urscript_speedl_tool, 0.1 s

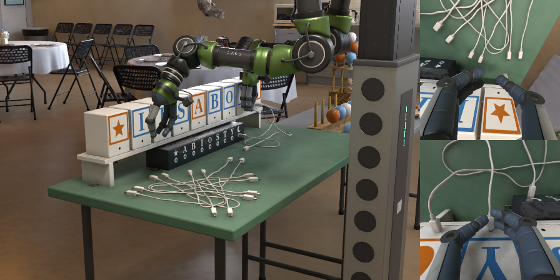R 150 414 2235, -3 100 2, -47 0 -88, 5, tips 0 -11 144, 12 9 146, -12 13 147. L -148 367 1614, -22 97 13, -53 0 -85, 21, tips 0 20 145, 12 -18 146, -12 -18 146. Base. Camera 1328, 0 24 97, 100 1 0

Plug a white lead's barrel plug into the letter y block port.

speedl(in_tool([-0.026, -0.001, 0.001, 0.00, 0.00, 0.00]), a=5) # right
rq_move(255) # right
set_thumb([0.000, 0.000, 0.000]) # right
set_index([0.000, 0.000, 0.000]) # right
set_middle([0.000, 0.000, 0.000]) # right
speedl(in_tool([0.000, 0.000, 0.000, 0.00, 0.00, 0.00]), a=5) # left
rq_move(212) # left
set_thumb([0.000, 0.000, 0.000]) # left
set_index([0.000, 0.000, 0.000]) # left
set_middle([0.000, 0.000, 0.000]) # left
set_base([0.000, 0.000, 0.00])
